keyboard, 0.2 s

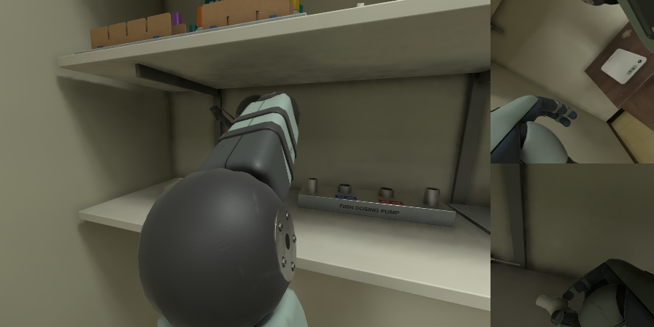R -19 115 537, -50 79 37, 60 1 80, 7, tips 12 24 104, 13 51 105, 6 38 52, -8 36 47. L -221 418 -8, -1 100 0, -25 0 -97, 66, tips 12 0 104, 20 -79 106, 5 -79 105, -8 -34 55. Base. Head -70 10. Camera 891, 0 17 98, 100 0 0

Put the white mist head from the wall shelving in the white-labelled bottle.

R> d1 f1 w2 x7 L> d1 w1
